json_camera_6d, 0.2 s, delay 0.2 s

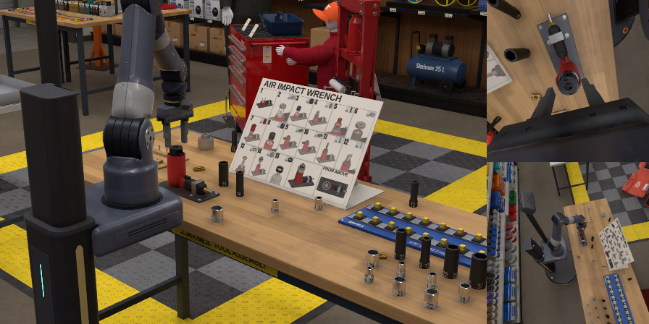R -210 -65 2261, 1 95 33, -71 23 -66, 55. Base. Camera 833, 0 -95 -33
{"arm": {"position": [-0.210, -0.065, 2.261], "rotation": [0.703, 0.227, -0.674, -0.711, 0.233, -0.664], "gripper": 0.055}, "base": [0.000, 0.000, 0.000]}

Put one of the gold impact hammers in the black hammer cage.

{"arm": {"position": [-0.168, -0.070, 2.221], "rotation": [0.724, 0.225, -0.652, -0.690, 0.236, -0.685], "gripper": 0.034}, "base": [0.000, 0.000, 0.000]}
